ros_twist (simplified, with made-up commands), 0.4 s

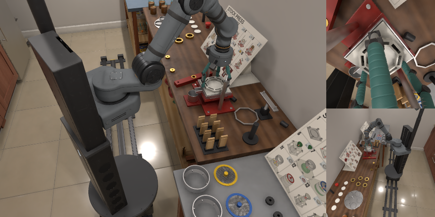R 529 -158 892, 0 1 -100, 90 -45 0, 106. Base. Camera -219 -708 1648, 42 55 -72, 79 -62 -1

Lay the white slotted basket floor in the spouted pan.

twist: {linear: {x: 0.001, y: 0.000, z: -0.016}, angular: {x: 0.00, y: 0.00, z: 0.00}}
gripper: {position: 0.098}
cmd_vel: {linear: {x: 0.000, y: 0.000}, angular: {z: 0.000}}
